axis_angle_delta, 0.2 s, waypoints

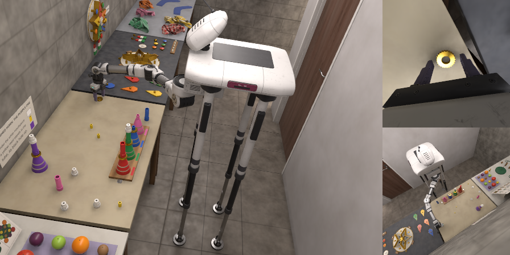R 823 -312 22, 0 0 -100, -37 -93 0, 64. Base. Camera 179 1418 1301, 0 -77 -63, -99 -10 12

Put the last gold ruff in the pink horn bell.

position: 0.0 0.0 -0.6; rotation: -0.92 0.38 0.10 0.3; gripper: 3.2
base: 0.0 -0.1 0.0
